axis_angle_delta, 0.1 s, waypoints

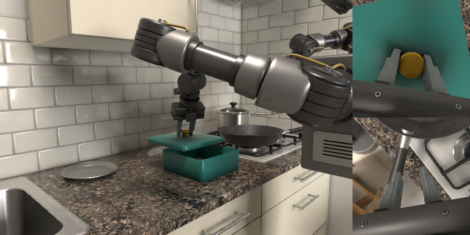R 410 -335 176, 0 0 -100, 92 -39 0, 28. L 581 147 128, 39 -18 -90, -43 -90 0, 34. Camera -179 844 324, 75 -65 -13, -66 -75 -2

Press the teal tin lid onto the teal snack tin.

right position: 0.0 0.0 0.0; rotation: -0.01 -0.23 -0.97 0.3
left position: -5.9 -1.1 -0.1; rotation: -0.07 0.41 -0.91 1.0; gripper: 0.0
